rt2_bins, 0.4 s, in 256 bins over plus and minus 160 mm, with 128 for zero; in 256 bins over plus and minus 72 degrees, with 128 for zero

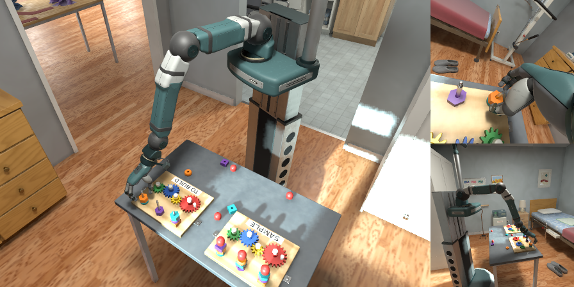R 672 72 71, 2 16 -99, 99 -13 0, 46, tips 15 15 124, 21 77 125, 3 77 126. Base. Camera 852 863 1020, -42 -61 -67, -82 57 -2

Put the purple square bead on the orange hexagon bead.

0 102 129 162 127 128 131 109 128 129 128 128 128 128 129 127 128 128 128 128
